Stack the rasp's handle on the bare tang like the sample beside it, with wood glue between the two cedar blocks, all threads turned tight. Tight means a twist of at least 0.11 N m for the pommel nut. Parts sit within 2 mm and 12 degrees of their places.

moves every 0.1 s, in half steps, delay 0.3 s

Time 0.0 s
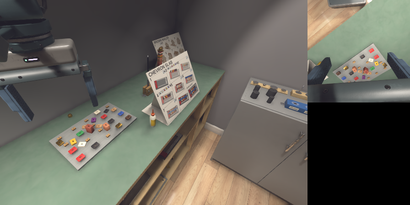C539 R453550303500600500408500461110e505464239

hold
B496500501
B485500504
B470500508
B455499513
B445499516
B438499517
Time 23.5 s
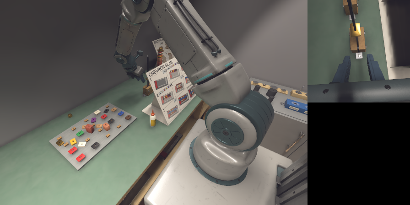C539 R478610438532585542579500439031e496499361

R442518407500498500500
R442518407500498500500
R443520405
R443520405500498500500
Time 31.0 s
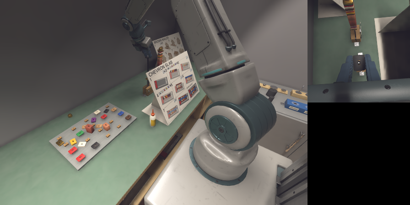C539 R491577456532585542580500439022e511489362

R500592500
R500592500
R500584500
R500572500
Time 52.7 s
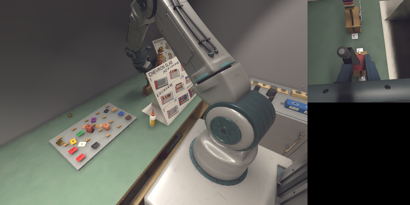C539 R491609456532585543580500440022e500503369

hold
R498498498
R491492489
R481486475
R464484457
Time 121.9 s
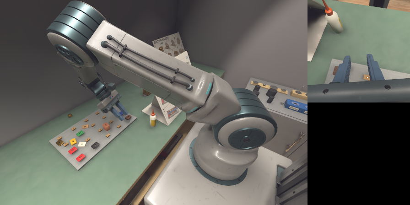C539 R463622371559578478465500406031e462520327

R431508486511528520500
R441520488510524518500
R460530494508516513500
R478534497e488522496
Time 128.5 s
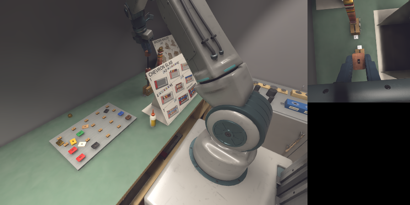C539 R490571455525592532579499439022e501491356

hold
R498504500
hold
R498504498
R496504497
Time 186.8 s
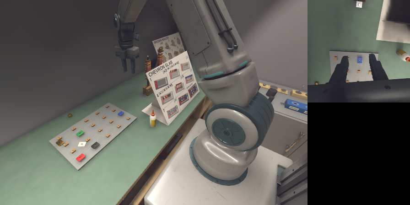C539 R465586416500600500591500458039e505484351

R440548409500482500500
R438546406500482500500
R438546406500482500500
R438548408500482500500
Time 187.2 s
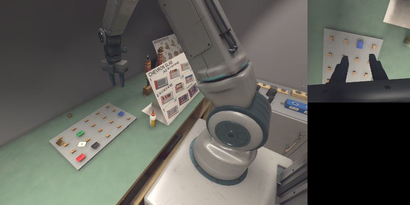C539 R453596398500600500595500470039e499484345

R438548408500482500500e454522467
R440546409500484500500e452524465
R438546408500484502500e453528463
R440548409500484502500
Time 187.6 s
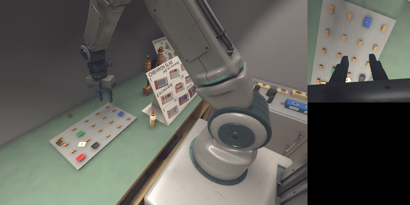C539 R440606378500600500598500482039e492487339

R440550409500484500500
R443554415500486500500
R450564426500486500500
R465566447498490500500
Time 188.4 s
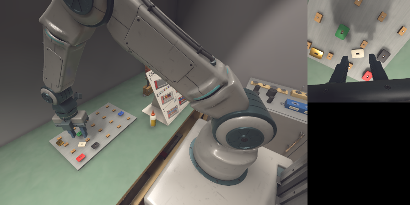C539 R418628344501600500600499503039e472502326

hold
hold
R502514500
R504526499
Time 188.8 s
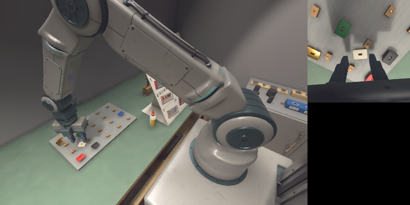C539 R418632343500600500600500504039e470505326

R504532499
R502524498
R502516500
R502510500
R500506500
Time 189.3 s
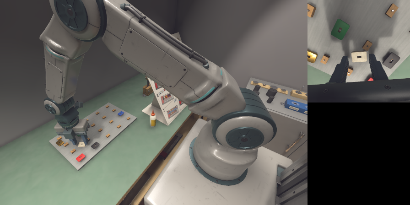C539 R418636343500600499600500504039e469508327

R500502500
hold
R500500500500500500484
hold
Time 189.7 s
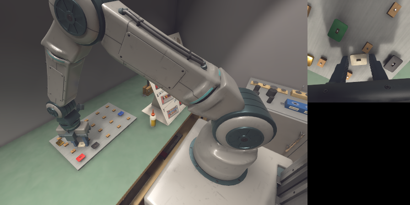C539 R418639343500600499600500504039e468509327

hold
hold
hold
hold
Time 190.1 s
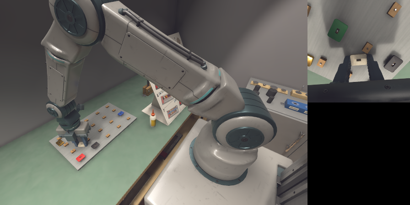C539 R418639343500600499600500504030e468509327

R502480502500500500490
R503458505500502500500e516472490
R513434522500508500500
R526424542500516500500
R539426564500528500500
R546438573500538500500
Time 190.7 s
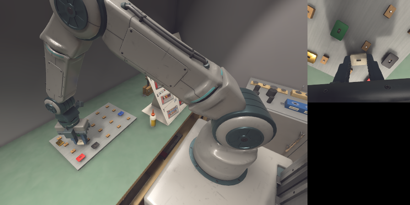C539 R419632344500600500600500502030e471504326

R548452575500542498500
R546460577500542498500
R546464575500540500500
R544464573500540500500e526480516
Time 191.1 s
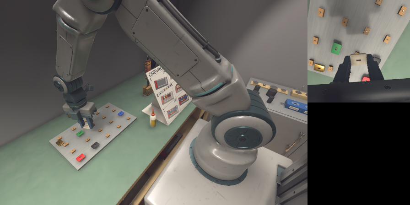C539 R428619358500600500598500478030e480495331

R543464569500542500500e523482511
R541466566500542500500e520486513
R541466566500542500500e520488515
R541466566500540500500
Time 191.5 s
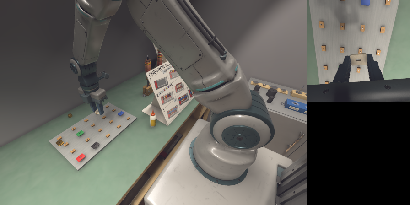C539 R436611373500600500587500451030e485491335

R539468564500540500500
R537468564500540500500
R539468564500542500500
R539468564500542500500
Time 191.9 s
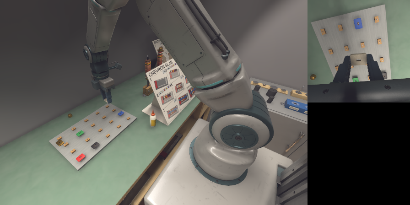C539 R445605386500600500569500428030e490488338

R539468564500542500500
R540468562500540500500
R538468562500540500500
R537468564500542500500e504506515
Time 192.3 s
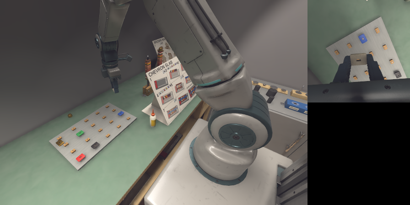C539 R451599398500600500548500412030e492487341

R539468564500542498500
R539468564502540500500
R541466564502540500500
R541466566500542500500
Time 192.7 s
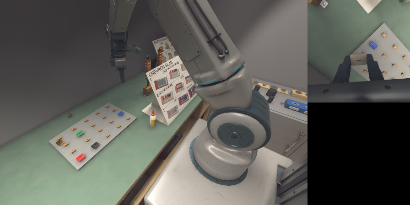C539 R460591413500600500517500401030e494488345

R541466568500542500500
R541466568500540500500
R545464571500540500500
R544464573500542500500
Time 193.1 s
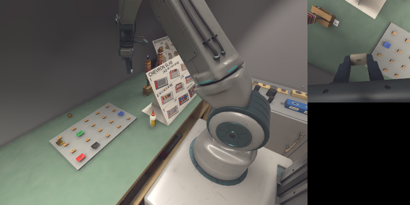C539 R467585425500600500491500400030e496489349

R546462577500542500500
R548462577500540500500e509532548
R548464575502536500500
R541472566502532500500
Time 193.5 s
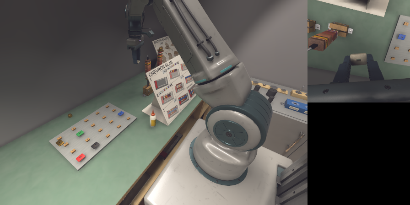C539 R477577441500600500460500409030e499494359

R530490547500520500500
R518508529500510500500
R506512513
hold
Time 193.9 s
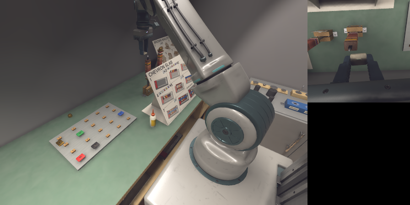C539 R485571454500600500441500419030e501499367

hold
hold
R509500495
R516502490
R516504488
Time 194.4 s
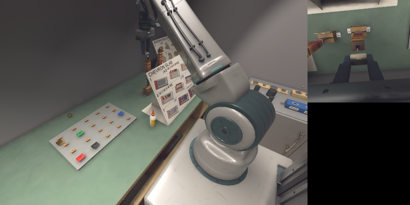C539 R486573456500600500439500420030e502502370

R511510491
R505512497
R502516498
R500516500
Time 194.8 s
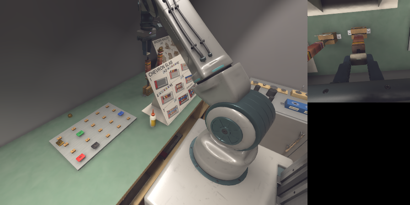C539 R489573455500600500440500420030e502500369

R500518500
hold
hold
R500500500
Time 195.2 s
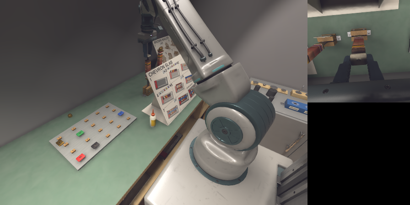C539 R489576454500600500440500420030e502500369

hold
R500502500
R500508500
R500514498
R500518500
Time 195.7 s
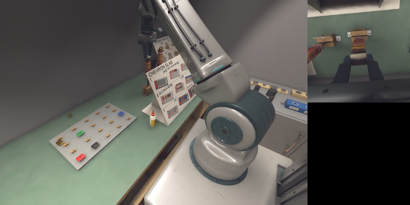C539 R489578455500600500440500420030e502501369

R500514500
R500510500
R500508500
hold
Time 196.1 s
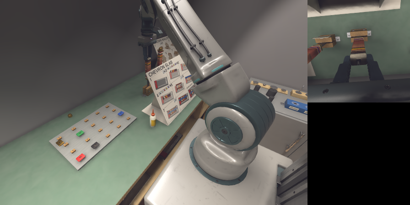C539 R489581454500600500440500420030e502501369

hold
hold
R500500500500500500510
R500500500500500500509
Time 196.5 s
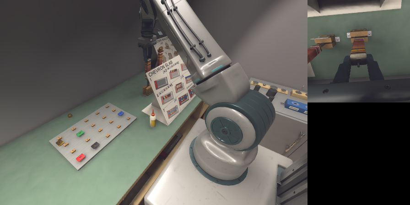C539 R489582455500600500440500420030e501502370

hold
hold
R500490500
R500472500
R499454494
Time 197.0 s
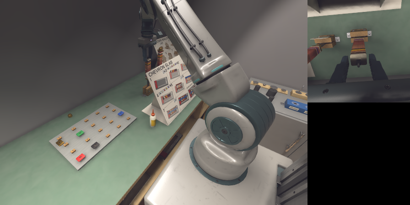C539 R489582455500600500440500420039e501502370

R492444485500498500500
R481454463500490500500e493470463
R467480435500482500500
R456508413500476500500
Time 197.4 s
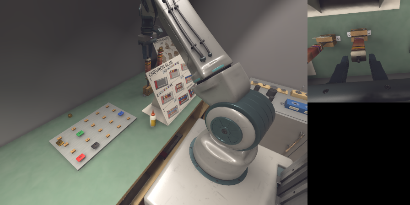C539 R489577454500600500440500420039e502500369

R449526404500472500500
R451538404498468500492
R449542404498466500500
R449542404500466498500
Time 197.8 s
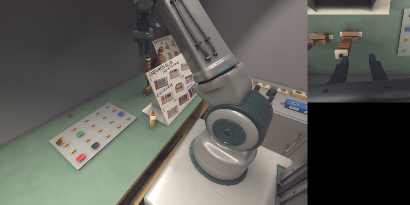C539 R482573440500600501451500413039e500490355

R449540402500464500500e487478446
R449542402500464500500
R451542404498464500500
R451542404498462500500
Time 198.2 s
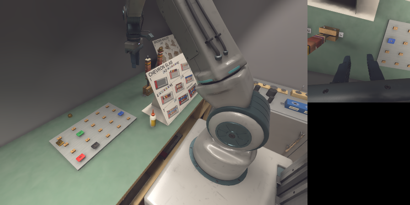C539 R473580423500600500470500405031e499486346

R449540404500462500500
R449540402500462500500
R449540402500460500500
R449542404500460500500
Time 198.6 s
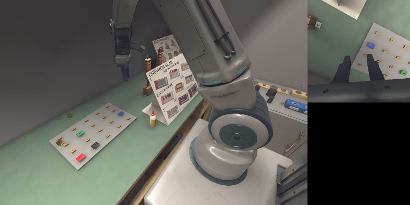C539 R463589403500600500496500400031e497482337

R449542404500462500500e476506466
R449542404498462500500e473510466
R449542404498462500500
R451542404500462500500
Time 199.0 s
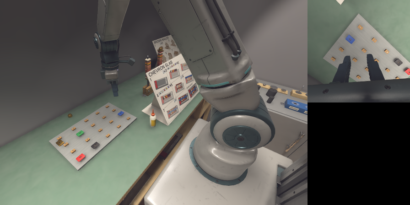C539 R453597383500600500524500403031e495481330

R451542402500464500500
R449540402500466500500
R447540404500466500500
R449542404500466500500
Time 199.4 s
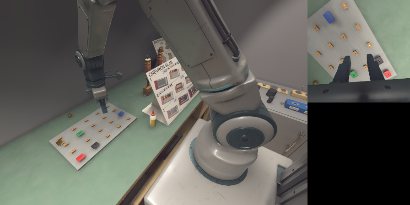C539 R443606363500600500549500413031e489484323

R451544404500468500500
R454550411500470500500e461536462
R459560421498472502500e456544468
R470562443498480502500e460544480
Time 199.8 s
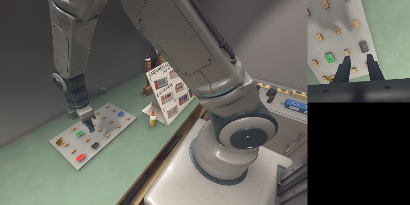C539 R431616340501600500571500429031e481490315

R486552472500490500500
R495534491500496500500
hold
hold
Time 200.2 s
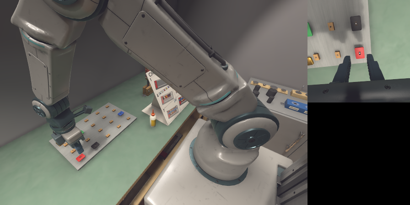C539 R424627326501600500582499442031e473499310

hold
R500500500
R500508500
R502520500
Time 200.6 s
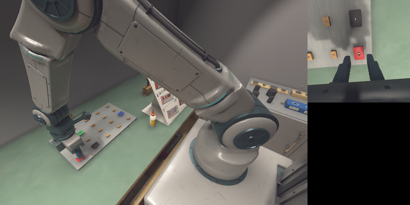C539 R424630326501600500582499443031e472500310

R502528500
R502528500
R500522502
R500514502
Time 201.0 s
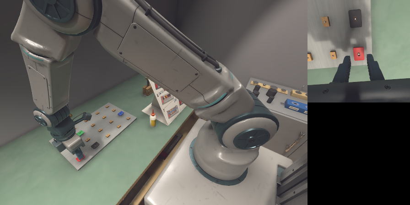C539 R424632326500600500582499443031e471501310

R500508500
R500502500
hold
R500500500500500500485
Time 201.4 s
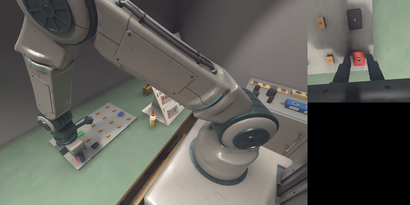C539 R424637326501600500582499443031e469504311

R500500500
hold
hold
hold
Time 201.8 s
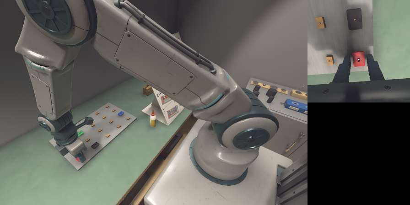C539 R424637326501600500582499443022e469504311

R502500500500500500490
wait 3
R500480502
R501460504
R511436522
R524426544
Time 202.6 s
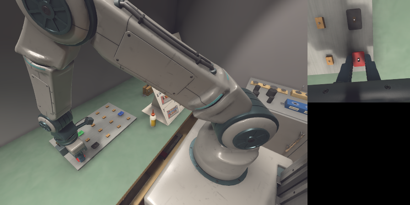C539 R424636326501600499582499443022e469503311

R537426570
R545438585
R547448594500502500500e543462542
R549454596e541468540
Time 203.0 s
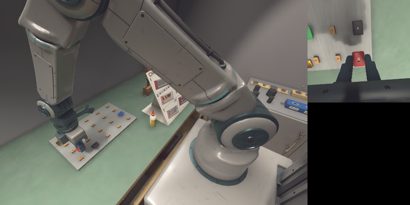C539 R427624332500600500582500443022e475496313

R551456596
R551458598
R551458598
R549456598
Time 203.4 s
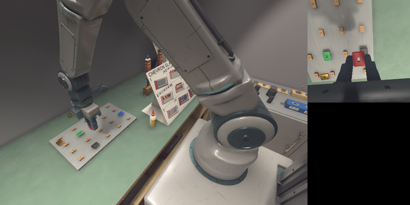C539 R437613351500600500582500442022e484488322

R549456598502502500500
R549456598
R551458596500502498500e530492530
R551458596e526496530
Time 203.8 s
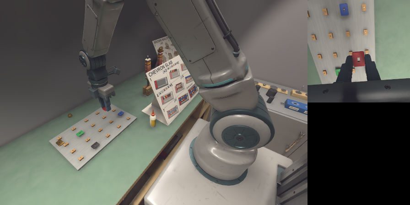C539 R448603373500600500581500442022e495482333

R549458596e526498532
R549456598500502500500e527500536
R551456598e525502536
R551458598e521504537
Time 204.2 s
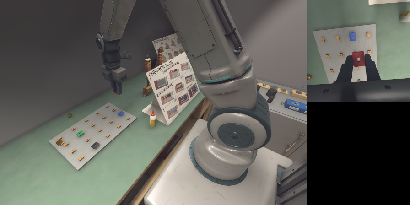C539 R457596391501600500581499441022e500481338

R549458596
R549458596
R549456598502502500500
R549456598
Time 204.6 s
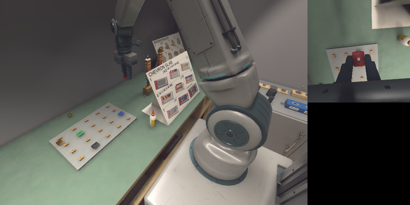C539 R468586413500600499580499440022e506482348

R549458596
R549458596
R546464589
R540472576500502500500
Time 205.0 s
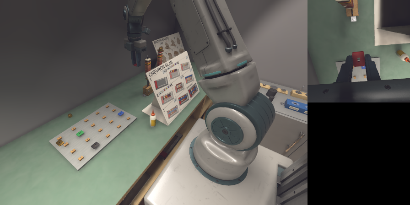C539 R476578431500600500580500440022e509485355

R527492552
R514508528
R505512511
hold
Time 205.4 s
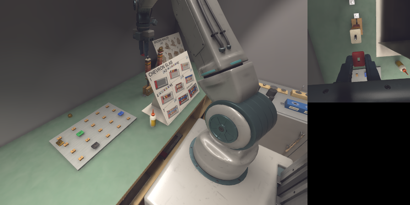C539 R485571448500600500579500439022e512491366

hold
hold
R507502509
R514504518
R516508518e498514512
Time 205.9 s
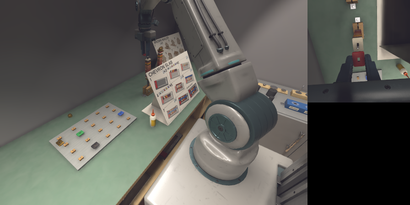C539 R486573450500600500579500439022e513493369

R512510514
R505512507
R501514504
R500518502
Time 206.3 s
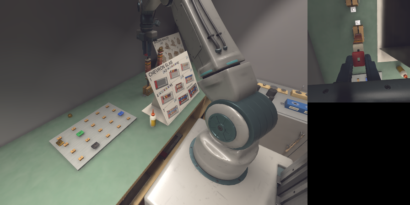C539 R489574453500600500579500439022e513495371

R500518498
R500512498
hold
hold
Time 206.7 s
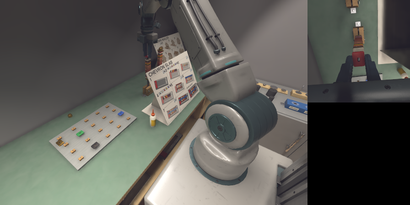C539 R489577454500600500579500439022e512497372

R502506500
R502504500
hold
R504504501
R502506500
R500508500
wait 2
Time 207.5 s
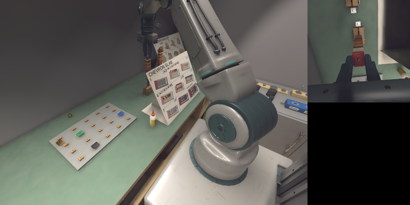C539 R489577454500600500579500439022e513497372

hold
R500506500
R500512500
R500514498
